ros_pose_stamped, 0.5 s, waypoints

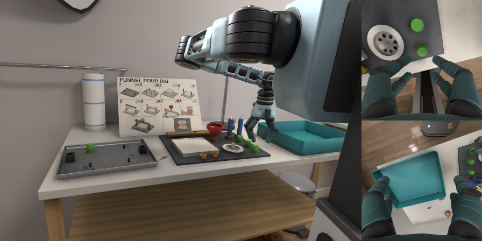R 441 -209 289, 0 0 -100, 0 100 0, 112, tips 19 -66 131, 19 66 131, -19 66 131, -19 -66 131. L 363 45 81, 0 0 -100, 0 -100 0, 37, tips 18 27 131, 19 -27 131, -19 -27 131, -19 27 131. Base. Camera -390 389 338, 96 -4 -26, -3 -100 6
right_pose: {position: {x: 0.4414, y: -0.2090, z: 0.2887}, orientation: {x: 0.000, y: -1.000, z: 0.000, w: 0.001}}
right_gripper: {position: 0.1117}
right_thumb: {thumb_x: 0.0186, thumb_y: -0.0659, thumb_z: 0.1312}
right_index: {index_x: 0.0186, index_y: 0.0657, index_z: 0.1312}
right_middle: {middle_x: -0.0186, middle_y: 0.0657, middle_z: 0.1312}
right_ring: {ring_x: -0.0186, ring_y: -0.0657, ring_z: 0.1312}
left_pose: {position: {x: 0.3631, y: 0.0454, z: 0.0809}, orientation: {x: -1.000, y: 0.002, z: 0.002, w: 0.000}}
left_gripper: {position: 0.0373}
left_thumb: {thumb_x: 0.0183, thumb_y: 0.0266, thumb_z: 0.1310}
left_index: {index_x: 0.0186, index_y: -0.0269, index_z: 0.1310}
left_middle: {middle_x: -0.0186, middle_y: -0.0270, middle_z: 0.1308}
left_ring: {ring_x: -0.0186, ring_y: 0.0270, ring_z: 0.1312}
base: {forward: 0.0000, left: 0.0000, turn_left: 0.000}

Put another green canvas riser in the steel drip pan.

right_pose: {position: {x: 0.4413, y: -0.2090, z: 0.2887}, orientation: {x: 0.000, y: -1.000, z: 0.000, w: 0.001}}
left_pose: {position: {x: 0.3637, y: 0.0447, z: 0.0370}, orientation: {x: -1.000, y: 0.002, z: 0.000, w: -0.001}}
left_thumb: {thumb_x: 0.0183, thumb_y: 0.0273, thumb_z: 0.1310}
left_index: {index_x: 0.0186, index_y: -0.0269, index_z: 0.1311}
left_middle: {middle_x: -0.0186, middle_y: -0.0271, middle_z: 0.1308}
left_ring: {ring_x: -0.0186, ring_y: 0.0261, ring_z: 0.1305}
